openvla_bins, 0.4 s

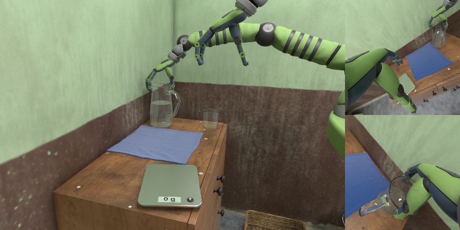R -49 -125 1224, -2 96 28, -99 2 -16, 91, tips 13 -7 145, 24 97 144, 7 100 144. L 158 -168 773, -1 96 29, 95 9 -29, 118, tips 15 27 141, 23 -110 144, 6 -110 144. Camera 421, 1 -96 -29

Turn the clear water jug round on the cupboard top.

128 128 127 128 180 145 164 129 128 128 128 128 128 128 128 128 128 128 128 128 128 128 255 128 128 128 128 128 128 128 128 128
